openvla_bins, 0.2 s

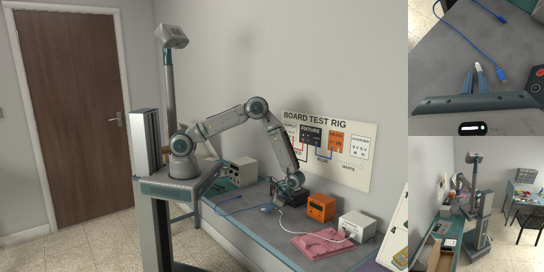R 308 351 1294, -40 72 57, 39 -43 82, 11. Base. Camera 701, -4 -97 -26

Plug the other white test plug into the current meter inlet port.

128 128 128 128 128 128 25 128 128 128
